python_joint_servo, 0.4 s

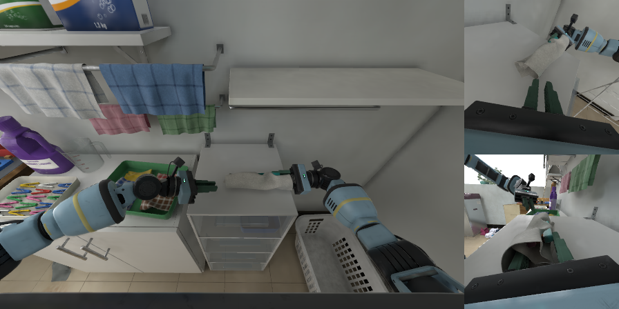R joints 52 25 -24 56 124 -86 68, 534 -170 909, 0 100 -1, 97 0 26, 41. L joints 65 49 -69 107 97 -26 147, 482 70 933, 30 -86 -42, -92 -37 12, 13. Torso joints 472. Base. Head 0 43. Camera 152 0 1398, 73 0 -68, 0 -100 0
right.servo_j([0.899, 0.441, -0.426, 0.977, 2.159, -1.499, 1.187])
right.gripper.move(0.041)
left.servo_j([1.137, 0.848, -1.212, 1.872, 1.686, -0.450, 2.574])
left.gripper.move(0.013)
torso.move(0.472)
base.move(0.000, 0.000, 0.000)
head.move(0.001, 0.749)

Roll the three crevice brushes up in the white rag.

right.servo_j([0.904, 0.440, -0.449, 0.948, 2.172, -1.501, 1.351])
right.gripper.move(0.032)
head.move(-0.002, 0.748)
